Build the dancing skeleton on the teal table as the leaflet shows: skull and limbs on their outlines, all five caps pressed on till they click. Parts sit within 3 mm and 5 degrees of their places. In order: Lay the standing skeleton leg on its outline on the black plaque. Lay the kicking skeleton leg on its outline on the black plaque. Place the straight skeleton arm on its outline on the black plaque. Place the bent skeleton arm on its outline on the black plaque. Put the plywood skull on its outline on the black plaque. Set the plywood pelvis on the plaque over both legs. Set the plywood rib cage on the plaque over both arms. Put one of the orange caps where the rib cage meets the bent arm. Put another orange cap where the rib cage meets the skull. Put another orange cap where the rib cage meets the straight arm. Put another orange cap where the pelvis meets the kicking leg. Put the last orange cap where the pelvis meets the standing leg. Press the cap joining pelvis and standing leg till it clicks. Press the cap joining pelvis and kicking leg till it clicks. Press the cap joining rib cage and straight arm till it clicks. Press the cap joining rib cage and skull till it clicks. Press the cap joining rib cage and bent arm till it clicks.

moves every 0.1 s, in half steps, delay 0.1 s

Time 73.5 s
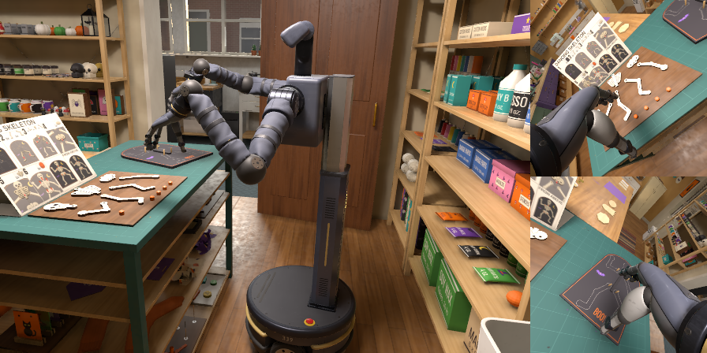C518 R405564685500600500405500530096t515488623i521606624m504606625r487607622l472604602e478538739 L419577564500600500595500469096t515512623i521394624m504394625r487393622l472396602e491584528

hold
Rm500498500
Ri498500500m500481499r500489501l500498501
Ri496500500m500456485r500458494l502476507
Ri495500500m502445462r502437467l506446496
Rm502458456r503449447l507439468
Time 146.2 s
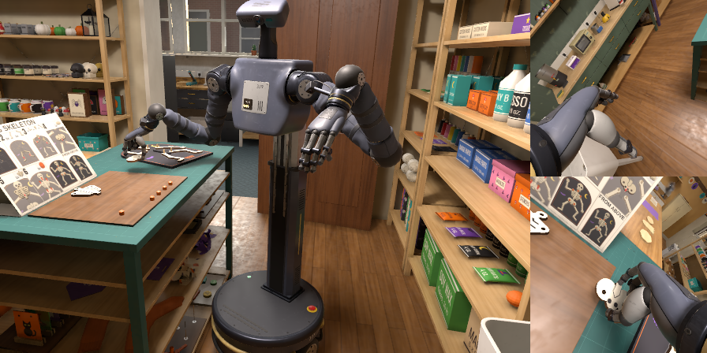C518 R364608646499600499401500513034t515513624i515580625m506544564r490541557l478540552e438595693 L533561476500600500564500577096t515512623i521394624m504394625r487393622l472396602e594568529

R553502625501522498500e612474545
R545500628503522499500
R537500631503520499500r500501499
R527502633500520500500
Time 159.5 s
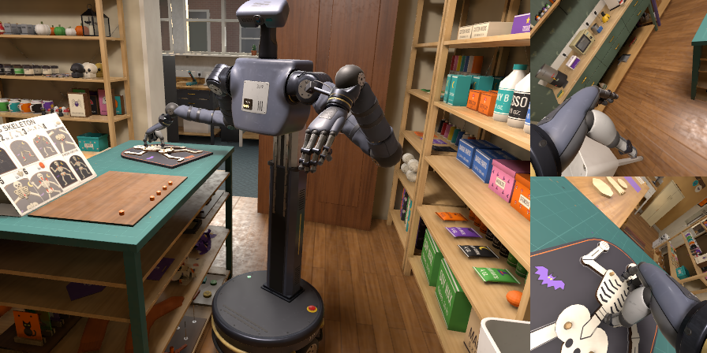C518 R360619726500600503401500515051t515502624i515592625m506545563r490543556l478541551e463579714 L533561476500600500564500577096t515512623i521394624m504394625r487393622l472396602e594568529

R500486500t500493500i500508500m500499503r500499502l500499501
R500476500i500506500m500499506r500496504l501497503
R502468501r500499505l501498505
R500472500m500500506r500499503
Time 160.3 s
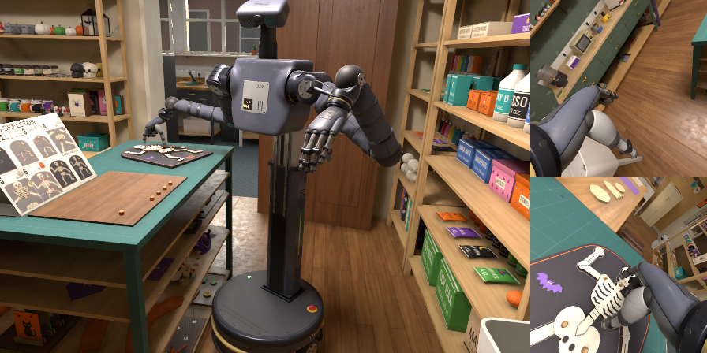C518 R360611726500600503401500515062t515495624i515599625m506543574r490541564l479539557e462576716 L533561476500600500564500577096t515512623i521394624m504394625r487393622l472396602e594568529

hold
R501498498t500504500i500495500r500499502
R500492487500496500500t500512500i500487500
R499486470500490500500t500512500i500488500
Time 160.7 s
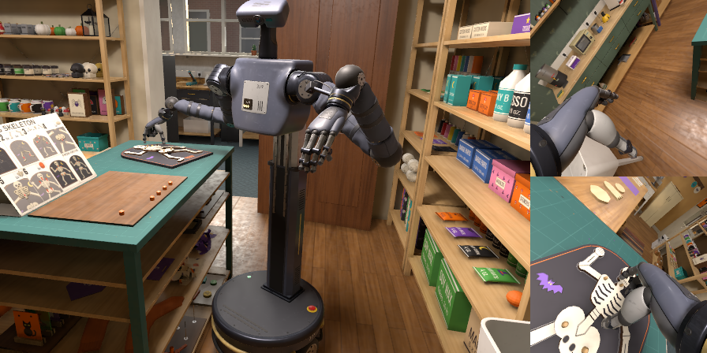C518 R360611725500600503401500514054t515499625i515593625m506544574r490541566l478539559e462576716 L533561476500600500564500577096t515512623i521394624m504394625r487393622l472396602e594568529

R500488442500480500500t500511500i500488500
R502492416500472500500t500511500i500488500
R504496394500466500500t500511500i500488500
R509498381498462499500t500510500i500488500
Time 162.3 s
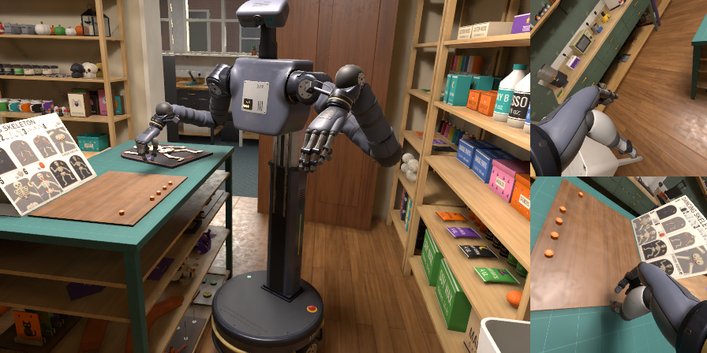C518 R381609631499600502442500419003t516533622i516558623m506543571r491540563l479539557e443579713 L533561476500600500564500577096t515512623i521394624m504394625r487393622l472396602e594568529

R561498388497462496500m500500502r500500502l500500502
R562498390499462497500m500500501
R560500398498466499500
R555502409498470499500
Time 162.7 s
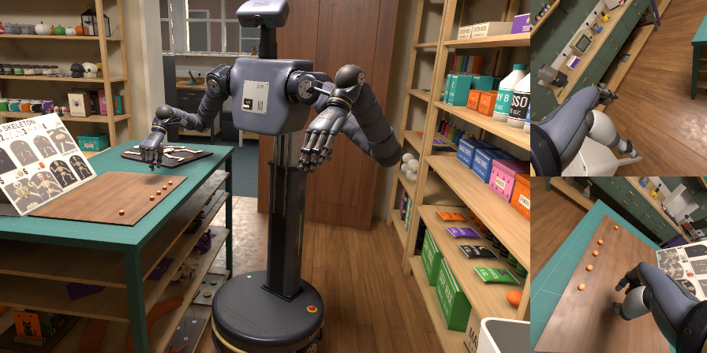C518 R395609607500600501468501405011t515528625i515565625m506543574r491540566l479539559e426581704 L533561476500600500564500577096t515512623i521394624m504394625r487393622l472396602e594568529

R548506428498476499500
R537514445498480499500
R525526463498486499500
R513534479498494499500e514520485
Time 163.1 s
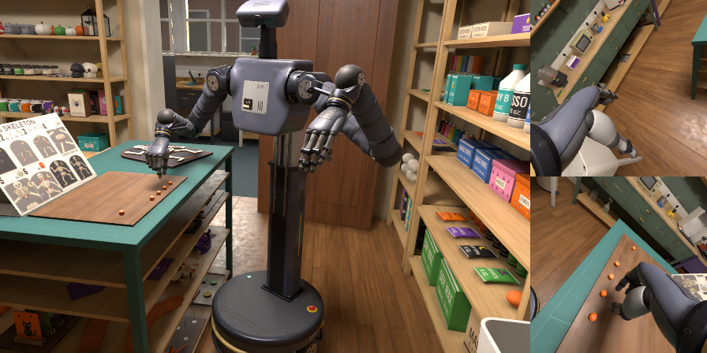C518 R405611592499600501485501401012t515528625i515566625m506543574r491540566l479539559e417586692 L533561476500600500564500577096t515512623i521394624m504394625r487393622l472396602e594568529

R506528492498498499500
R501516498
R500508500
hold
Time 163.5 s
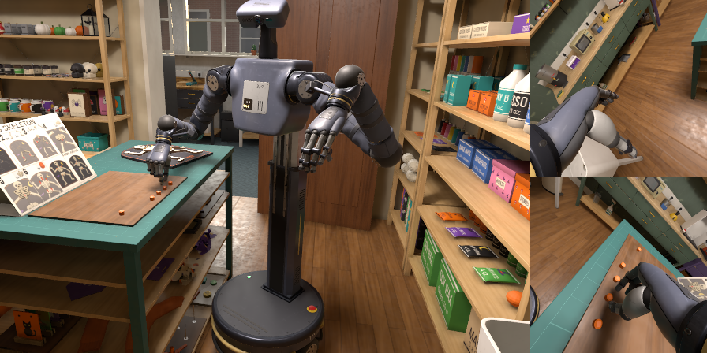C518 R406616590500600500487500401012t515528625i515566625m506543574r491540566l479539559e419588690 L533561476500600500564500577096t515512623i521394624m504394625r487393622l472396602e594568529

hold
hold
R500514500
R500526500
R500528500
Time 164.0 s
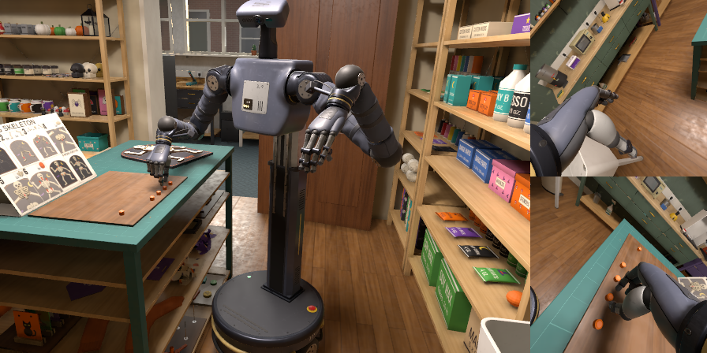C518 R406619590500600500487500401012t515528625i515566625m506543574r491540566l479539559e420589691 L533561476500600500564500577096t515512623i521394624m504394625r487393622l472396602e594568529

R500520500
R500512500
hold
Ri500501500
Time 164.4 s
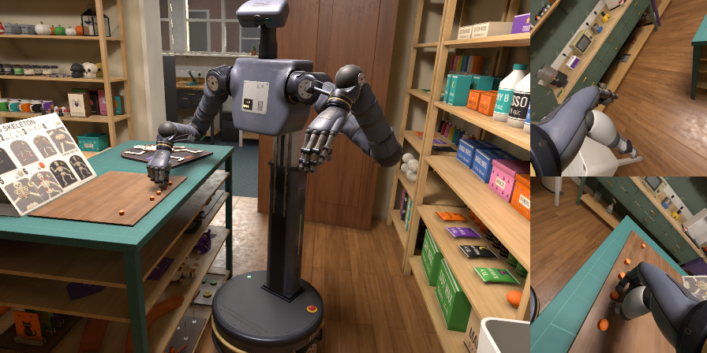C518 R406622590500600500486500401012t515528625i515565625m506543574r491540566l479539559e421589691 L533561476500600500564500577096t515512623i521394624m504394625r487393622l472396602e594568529

hold
Rt500505500i500496500
Rt500506500
Ri500495500
Rt501506500i501494500
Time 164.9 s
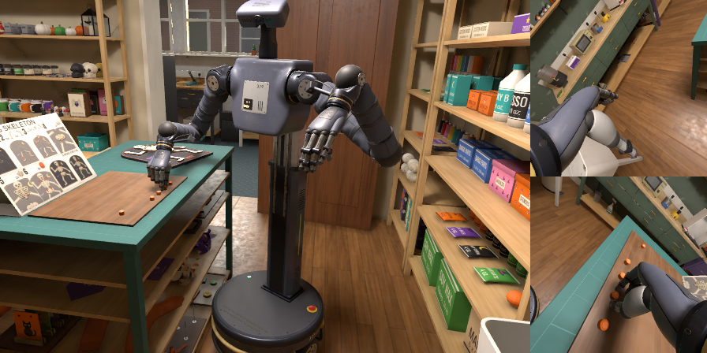C518 R406622590500600500486500401006t514532625i515562626m506543574r491540566l479539559e421589691 L533561476500600500564500577096t515512623i521394624m504394625r487393622l472396602e594568529

Rt501506500i501495500
Rt500502500i500497500
Rt501505498i501494498m500500499
Rt501510496i502490496m500500497r499500497l500500498
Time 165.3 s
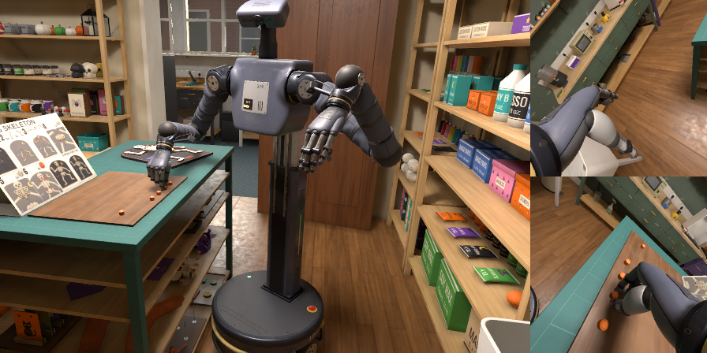C518 R406622590500600500486500401004t515533625i515560626m506543574r491540566l479539559e421589691 L533561476500600500564500577096t515512623i521394624m504394625r487393622l472396602e594568529

R500500500t501513495i502488495l501500497
R499490502m500500497r500500497
R498476504t501508498i501493498m500500497r500500497l501501497
R489458512500506500500t501505499i501496499m500500497
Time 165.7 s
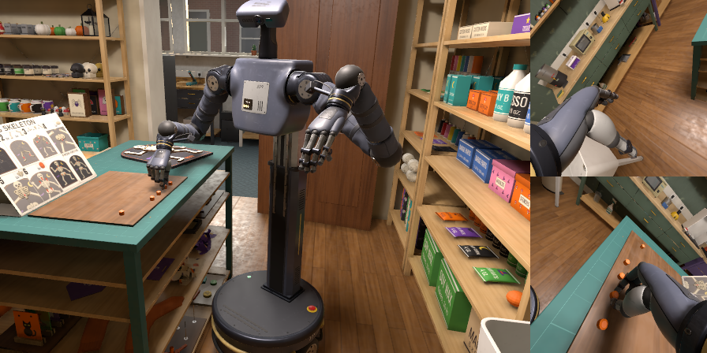C518 R406620591500600500487500401002t515534624i516559625m506544570r490540562l479539556e420589691 L533561476500600500564500577096t515512623i521394624m504394625r487393622l472396602e594568529

R475444528500514500500m500500497r500500497l500500498
R459450551500524500500i500495499m500500497r500501498l500501498e504476536
R444464570500534500500t501506498e524476550
R437480585500542500500t501507498i501493498e544478556
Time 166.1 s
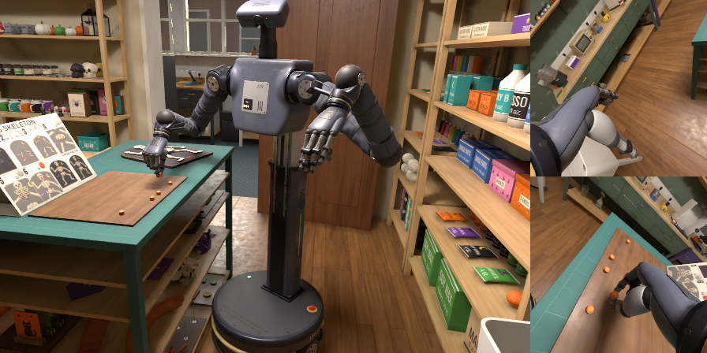C518 R397609601500600500469500405003t515534624i516560626m507544567r490541559l479541553e421584699 L533562475500600500564500577096t515512623i521394624m504394625r487393622l472396602e594568529

R432494594500546500500t501508498i501492498m500501498r500501499e557484551
R432500598500546500500t501509498i501491497m500501498r500501498l500500499e566490542
R434500599502546501500t501510497i501490497m500501497l500501498
R436502600502548501500t502512496i502489496r499501498
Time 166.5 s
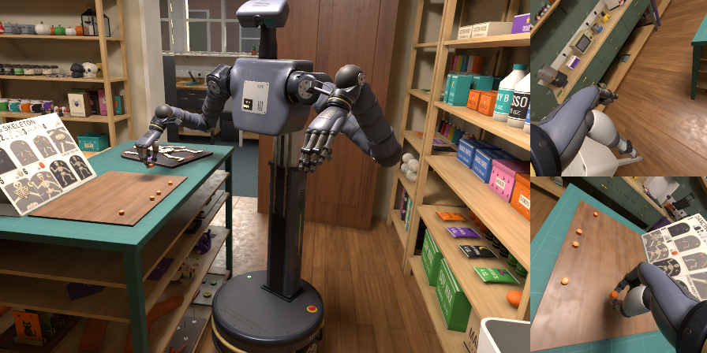C518 R383608622500600499439499421003t515534624i516559625m507545565r490542558l478541552e435581709 L533561476500600500564500577096t515512623i521394624m504394625r487393622l472396602e594568529

R440504602502550501500
R443502603502550501500m500500499
R445502604503548499500t501511497r500501499
R448502606503548499500
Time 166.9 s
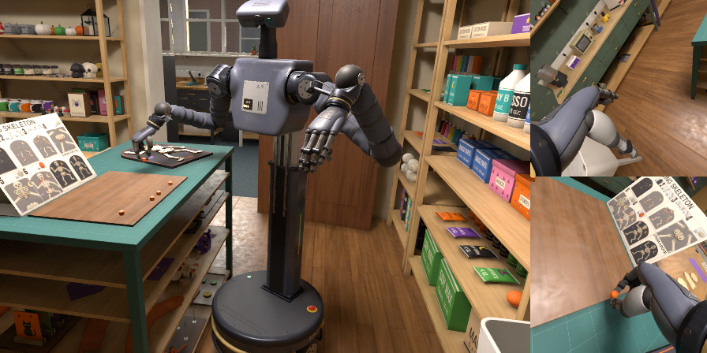C518 R372608641500600499417500444002t515535624i516559625m507545563r490542557l478542551e444581711 L533561476500600500564500577096t515512623i521394624m504394625r487393622l472396602e594568529

R452502608502550501500
R457502608500550500500
R459502607500550500500
R464502607502550501500
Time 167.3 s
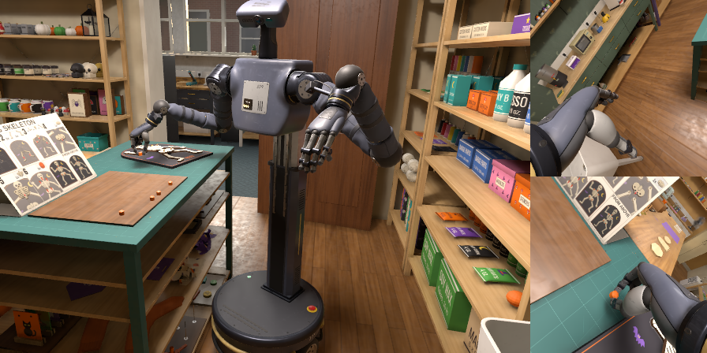C518 R361608664500600499402500478003t515534624i516559625m507545563r490543556l478542551e450583711 L533561476500600500564500577096t515512623i521394624m504394625r487393622l472396602e594568529

R467502609502550501500
R469500610502550501500
R474500610502550501500
R478502610503550499500
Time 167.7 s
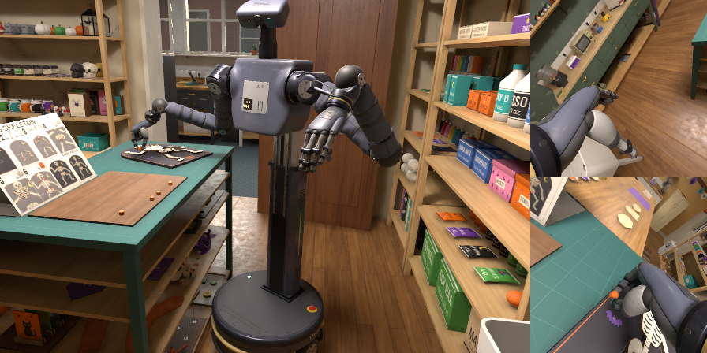C518 R354608691500600499402500521003t515534624i516559625m507545563r490543556l478542551e451585709 L533561476500600500564500577096t515512623i521394624m504394625r487393622l472396602e594568529

R483502608501548498500
R487502597500544500500
R491502585502538501500e487496503
R493508566502530501500
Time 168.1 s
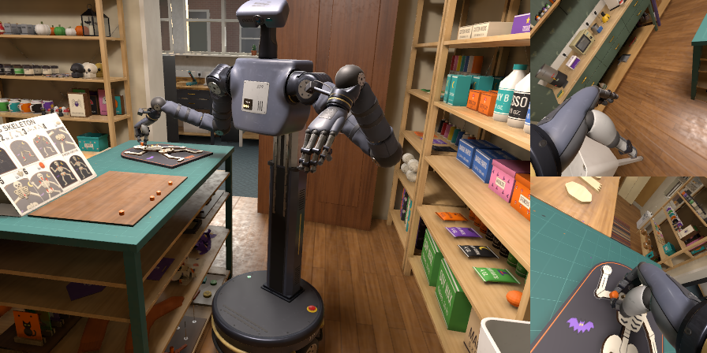C518 R351609713500600499414501551003t515534624i516559625m507545563r490543556l478542551e448585709 L533561476500600500564500577096t515512623i521394624m504394625r487393622l472396602e594568529

R495516549502522501500t501510497i501491497
R498516530502514501500t501509498i501492498
R500512513t501505499i501496499m500500501
R500508504501502498500m500499502r500499502l501499501
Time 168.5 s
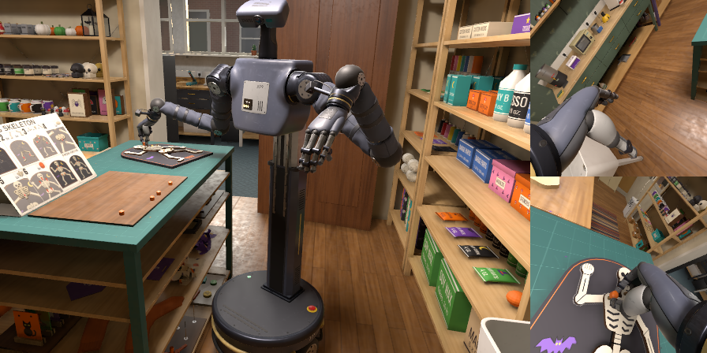C518 R350611720500600500421500561003t515534625i516560625m507545563r490543556l478542551e448585708 L533561476500600500564500577096t515512623i521394624m504394625r487393622l472396602e594568529

R500502500m500499503l501499502
Rr500499502
hold
hold
R502504501
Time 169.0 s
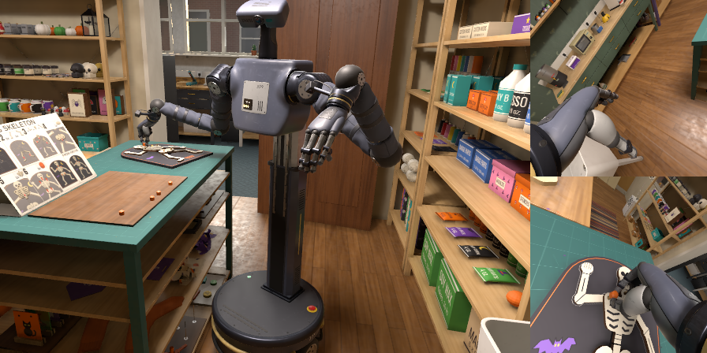C518 R350612720500600500421500561003t515534625i516560626m507544566r490542558l479541553e447585708 L533561476500600500564500577096t515512623i521394624m504394625r487393622l472396602e594568529

R504508500
R504510500
R502512501
R500514500
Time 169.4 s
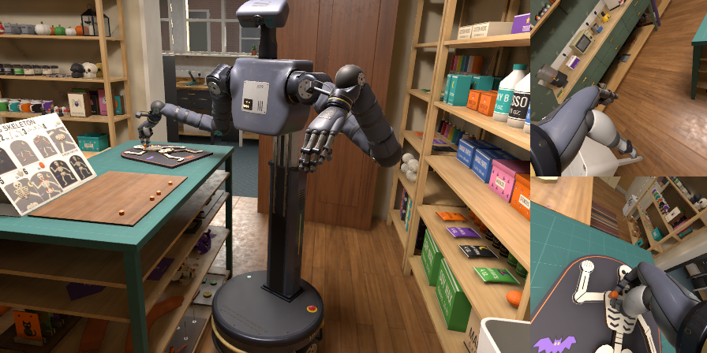C518 R351614720500600500421500561003t515534625i516560626m507544566r490542558l479541553e448585708 L533561476500600500564500577096t515512623i521394624m504394625r487393622l472396602e594568529

R500512500
hold
R500502500
hold
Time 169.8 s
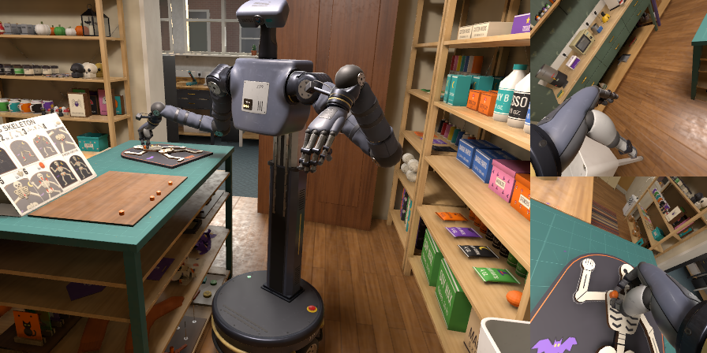C518 R351616720500600500421500561003t515534625i516560626m507544566r490542558l479541553e449586707 L533561476500600500564500577096t515512623i521394624m504394625r487393622l472396602e594568529

hold
Rt501504499i500496499m500500501r500500501
Rt500501500i500499500r500500501
Rt500499500i500501500m500500499r500500499
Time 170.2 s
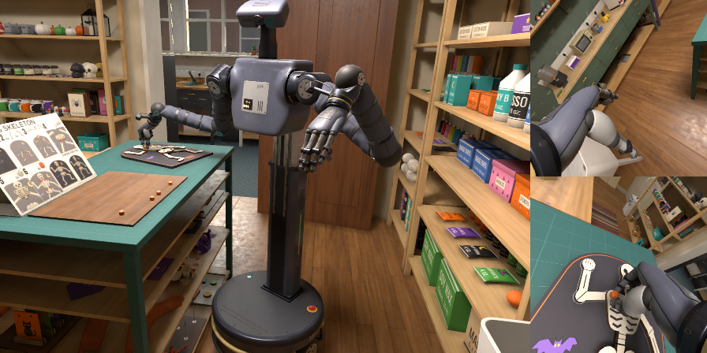C518 R351616720500600500421500561003t515534625i516561626m507544566r490542559l479541553e449586707 L533561476500600500564500577096t515512623i521394624m504394625r487393622l472396602e594568529

R500498500t500498500i500502500m500500499r500500499
R499488497t500497500i500503500
R496478494t500496500i500504500
R487470478500496500500t500495500i499504500m500500502r500499503l500499502
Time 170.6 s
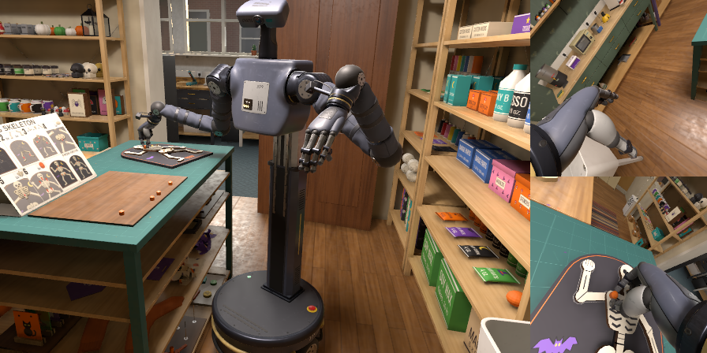C518 R350613720500600500421500561008t515531625i516564626m507544566r490542558l479541553e448586707 L533561476500600500564500577096t515512623i521394624m504394625r487393622l472396602e594568529

R472468457500492500500r500499505l501498503
R459478430500488500500m500498504r500500504l501498503
R450490408500484500500m500498504r500501503l500499503e448494492
R449498393500480500500m500498504r500500502e444494487
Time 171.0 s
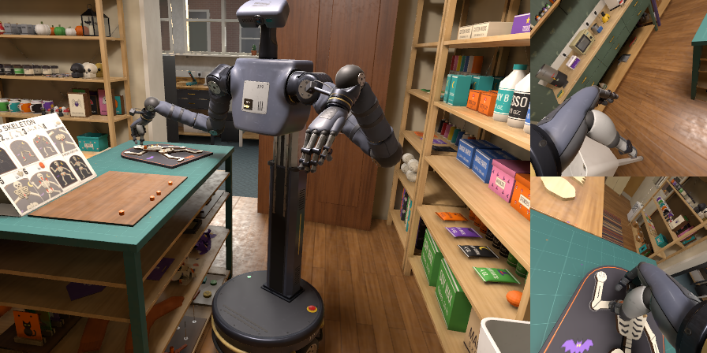C518 R342609705500600500416500554012t515527625i515567626m507542569r490541563l479539557e439584706 L533561476500600500564500577096t515512623i521394624m504394625r487393622l472396602e594568529

R450500385500478500500m500500502r500499503l500500502e443498480
R458500380500478500500m500501502r500499502e443500476
R468500376499478502500l500500501e446498473
R478500375497476501500l500500501
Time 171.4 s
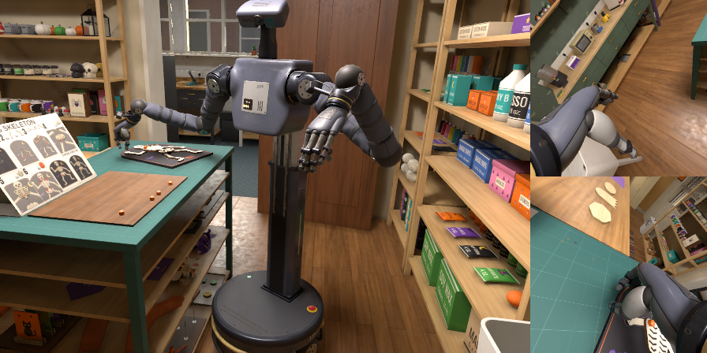C518 R334609683500600501409500541012t515527625i515567626m507542572r490540566l479539559e429584703 L533561476500600500564500577096t515512623i521394624m504394625r487393622l472396602e594568529

R488498373498474499500m499501502
R502498373500474500500
R514500375499476502500
R528500378497474501500
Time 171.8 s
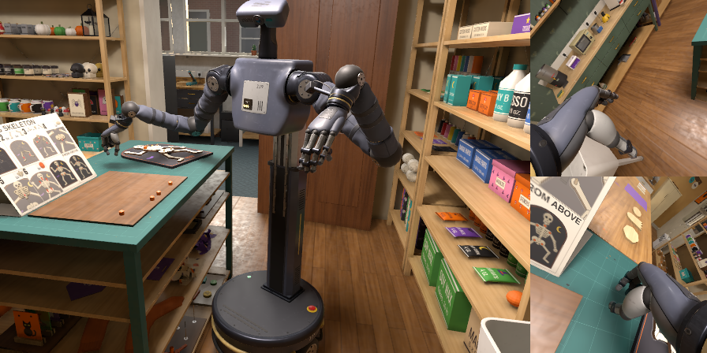C518 R333609651500600501402500521013t515527625i515567626m506543574r490540566l479539559e417585694 L533561476500600500564500577096t515512623i521394624m504394625r487393622l472396602e594568529

R541500379498474499500e480508469
R552500383498476499500e482508469
R560498389498476499500
R571500395498476499500
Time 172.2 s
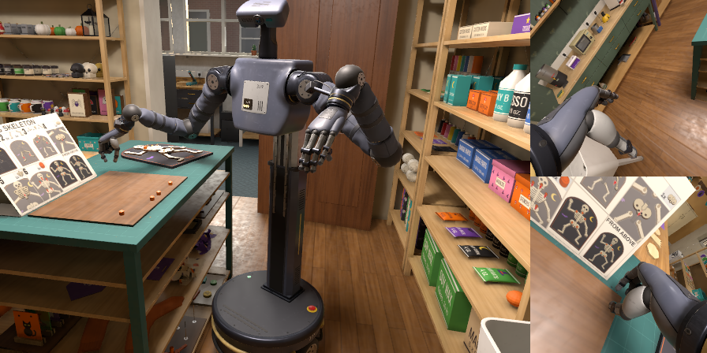C518 R344609625500600501400500502013t515527625i515567626m506543574r490540566l479539559e414587687 L533561476500600500564500577096t515512623i521394624m504394625r487393622l472396602e594568529

R580500399500476500500
R588500406498478499500
R592500412498480499500
R596500416500480500500
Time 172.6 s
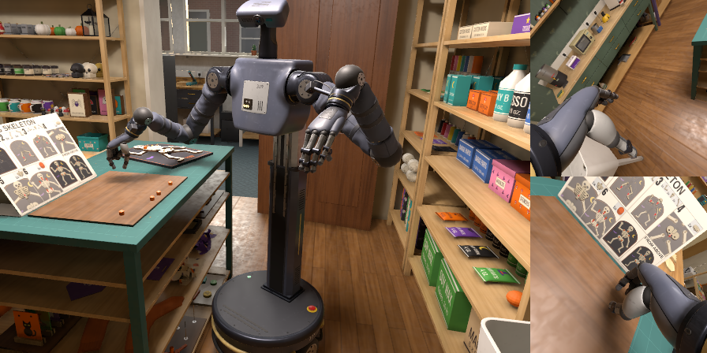C518 R363609604500600500401500485013t515527625i515567626m506543574r490540566l479539559e414592677 L533561476500600500564500577096t515512623i521394624m504394625r487393622l472396602e594568529

R601500421500480500500e506522454
R602500426499482497500e509522451
R602500431499482497500e516524446
R596500439500484500500e520522447
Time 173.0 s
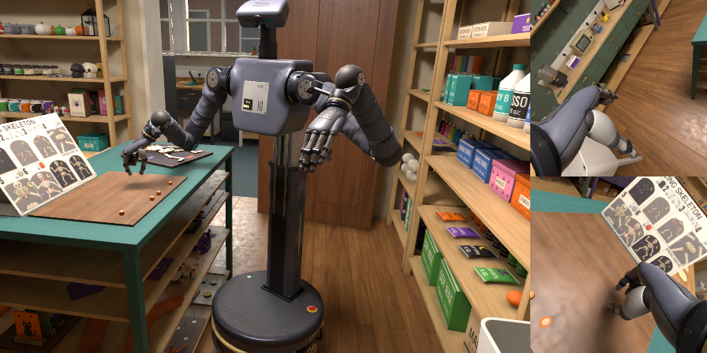C518 R385608587500600500404500471013t515527625i515567626m506543574r490540566l479539559e417597666 L533561476500600500564500577096t515512623i521394624m504394625r487393622l472396602e594568529

R586502449500486500500e521518454
R572510460499490497500e522516466
R553520471499492497500
R533528483
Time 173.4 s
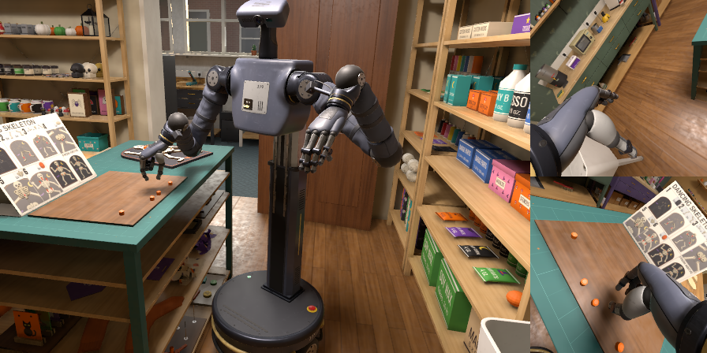C518 R400610579500600500407500464013t515527625i515567626m506543574r490540566l479539559e420600659 L533562475500600500564500577096t515512623i521394624m504394625r487393622l472396602e594568529

R521532490500496500500
R509526496
R503516499
hold
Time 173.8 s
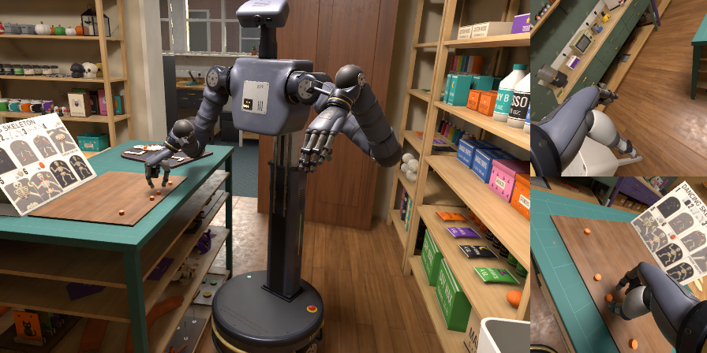C518 R404616577500600500408500462013t515527625i515567626m506543574r490540566l479539559e424602659 L533561476500600500564500577096t515512623i521394624m504394625r487393622l472396602e594568529

R499502502
hold
hold
R500514500
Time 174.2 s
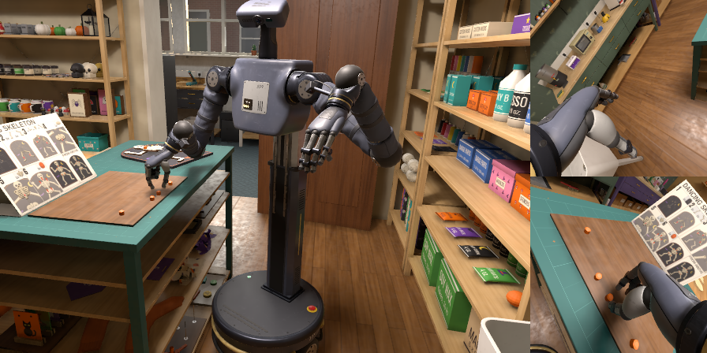C518 R404616577500600500408500462013t515527625i515567626m506543574r490540566l479539559e424602660 L533561476500600500564500577096t515512623i521394624m504394625r487393622l472396602e594568529

R500528500
R500528500
R500520500
R499512502
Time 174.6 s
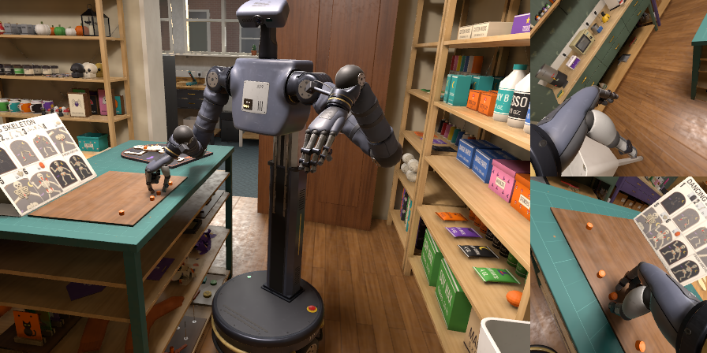C518 R404621577500600500408500462013t515527625i515567626m506543574r490540566l479539559e425602662 L533561476500600500564500577096t515512623i521394624m504394625r487393622l472396602e594568529

hold
Ri500499500
hold
Rt500505500i500494500
Rt500506500i500493500
Rt500506500i501492500
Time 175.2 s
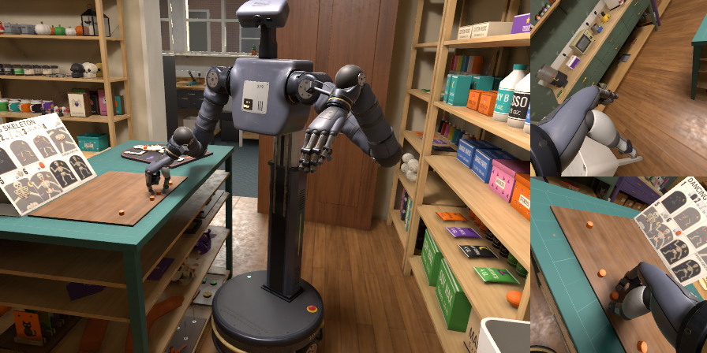C518 R404622577500600500408500462010t515529625i515565626m506543574r490540566l479539559e426602663 L533561476500600500564500577096t515512623i521394624m504394625r487393622l472396602e594568529

Rt500506499i501491499
Rt500506499i501491499
Rt500504499i501494498
Rt501508498i502490497m500500498r500500498l500501499
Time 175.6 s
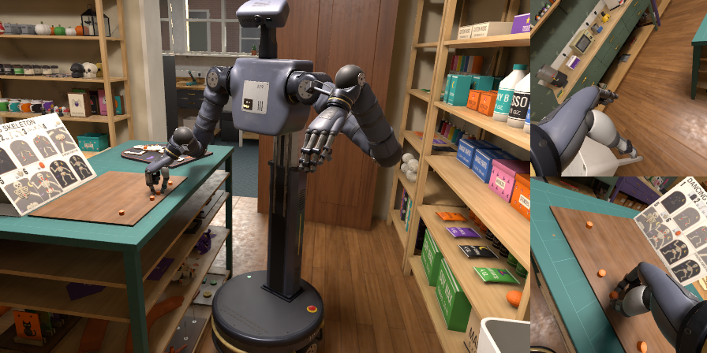C518 R404622577499600500408499462003t515533625i515560627m506543574r490540566l479539559e426602663 L533561476500600500564500577096t515512623i521394624m504394625r487393622l472396602e594568529

Rt501513496i502487495m500500497r500500497l501500497
R502500501l501501497
R500490500t502514496i502486496m500500497r500500497
R499476502500502500500t501510497i501491497m500500497r500500497l501501498
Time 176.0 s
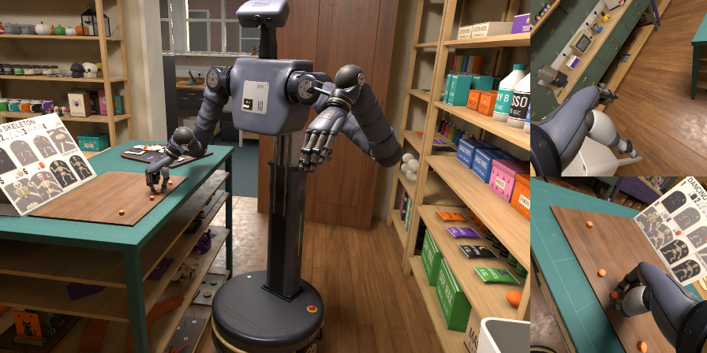C518 R404622577500600500408500462002t515534625i516558626m506543571r490540563l479539557e426602662 L533561476500600500564500577096t515512623i521394624m504394625r487393622l472396602e594568529

R488456514500506500500t501507498i501494498m500500497l500500498
R476444535500510500500m500500497r500501497l500500498
R460450561500516500500m500500497l500501498e476484530
R446464585500522500500l500501499
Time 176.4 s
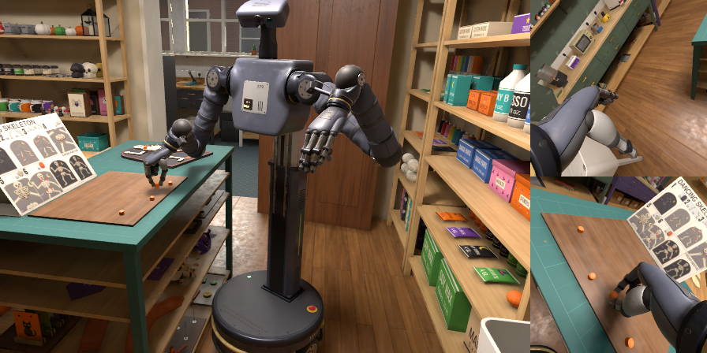C518 R401613581500600500406500466003t515533625i516559626m506544568r490540560l479540555e424601662 L533562475500600500564500577096t515512623i521394624m504394625r487393622l472396602e594568529

R434482603501526498500t501509498i501492498
R431494613501530498500t501508498
R435498615500532500500t501509497r499501500
R439500617501532503500t501510497i502490497m500501499r499501499l500500499
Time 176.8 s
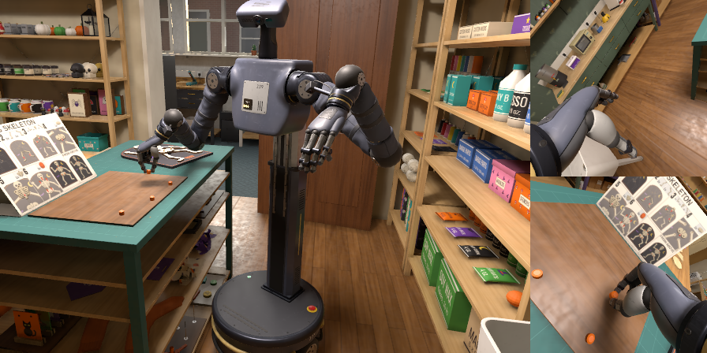C518 R386609605501600500401501488003t515534625i516559626m506544566r490541559l479541553e424595683 L533561476500600500564500577096t515512623i521394624m504394625r487393622l472396602e594568529

R440500618502530501500t501511496i502489496m500501498r499501498l500501498e530468582
R441500620502530501500t501512497i502487496m500501498r500501498e535470574
R443502621502532501500t502513496m500500498r500501498e542476559
R448500621502534501500e544482547
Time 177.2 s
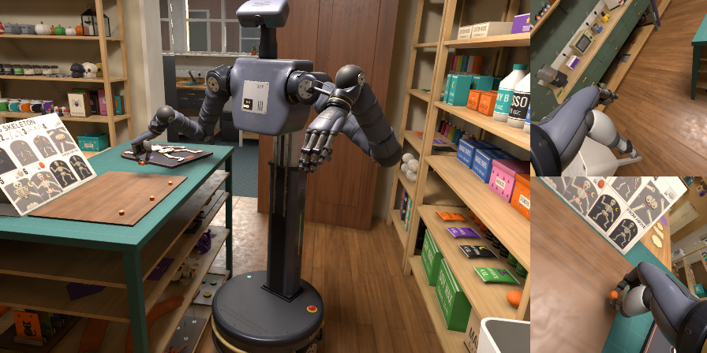C518 R373609632500600500401500511003t515534625i516558626m506545564r490542557l478542552e432589699 L533562476500600500564500577096t515512623i521394624m504394625r487393622l472396602e594568529

R453500624502534501500l500500499e545484539
R456502626500532500500t501513496m500500499e543488531
R458502627502532501500e537490523
R460500628502534501500e529492517
